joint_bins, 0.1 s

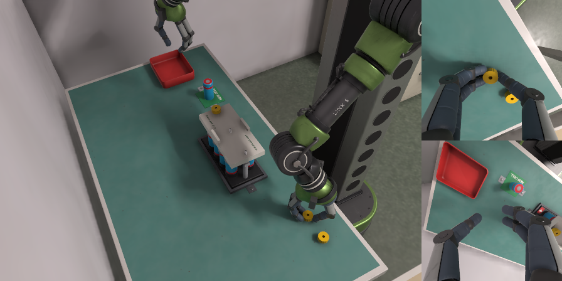R joints 1 -20 103 -36 -62 -115, 363 -285 904, 0 0 -100, -58 82 0, 35, tips 0 -26 145, 12 26 146, -12 26 146. L joints 5 -6 54 -32 -78 -38, 263 295 716, 0 0 -100, -68 73 0, 17, tips 0 17 145, 12 -17 146, -12 -17 146. Torso joints 829. Base. Camera 635 618 1557, -24 -60 -76, -90 43 -6

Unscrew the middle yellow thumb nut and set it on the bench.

128 128 128 128 128 128 72 128 128 128 128 128 128 128 128 128 128 128 128 128 128 128 43 128 129 128 128 127 128 128 127 128 128 128 128 128
